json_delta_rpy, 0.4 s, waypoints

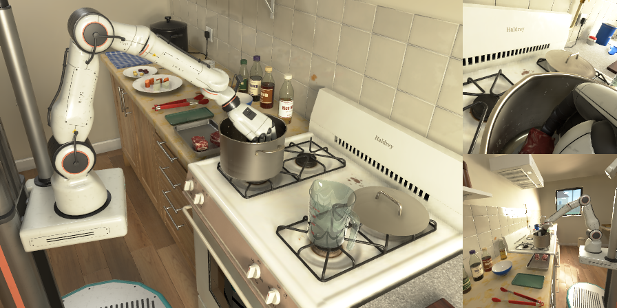R 675 81 91, 23 20 -95, 64 -77 0, 23, tips 21 36 176, 22 96 178, 9 64 89, -14 61 80, -31 59 72. Base. Camera 257 -1072 793, 22 83 -51, 97 -25 0

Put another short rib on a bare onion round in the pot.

{"arm": {"position": {"x": -0.9, "y": -0.5, "z": -3.3}, "grip": 0.06, "thumb": {"thumb_x": 0.5, "thumb_y": 9.8, "thumb_z": -2.1}, "index": {"index_x": 1.2, "index_y": -9.9, "index_z": -2.1}, "middle": {"middle_x": 0.0, "middle_y": -0.6, "middle_z": 0.3}, "ring": {"ring_x": -0.2, "ring_y": 0.4, "ring_z": -0.3}, "little": {"little_x": 0.8, "little_y": -0.5, "little_z": 0.5}}, "base": {"forward": 0.1, "left": -0.2, "turn_left": 0.0}}
